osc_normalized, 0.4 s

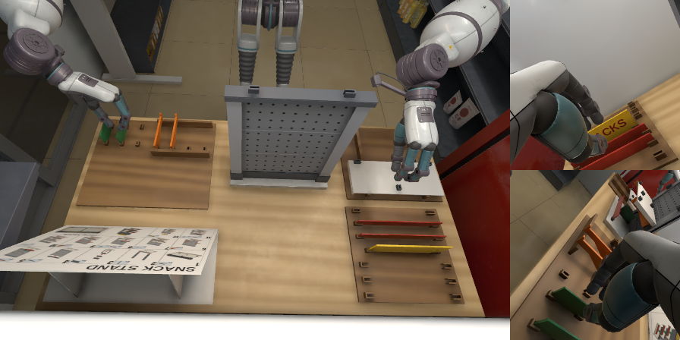R 571 -483 947, 26 3 -96, -2 100 3, 15, tips 21 40 153, 30 75 155, 6 76 154. L 757 306 1043, 44 0 -90, -90 1 -44, 17, tips 22 -38 153, 30 -76 155, 6 -76 155. Base. Camera 1081 -80 1639, -46 3 -89, -1 100 4

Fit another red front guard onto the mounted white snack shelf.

[0.000, 0.000, 0.000, 0.000, 0.000, 0.000, 0.74, 0.000, 0.000, 0.000, 0.000, 0.000, 0.000, 0.000, 0.000, 0.000, 0.386, 0.257, -0.352, -0.001, 0.137, -0.001, 0.77, 0.001, -0.002, 0.000, 0.000, 0.004, 0.003, 0.000, 0.016, 0.000, 0.000, 0.000, 0.000]
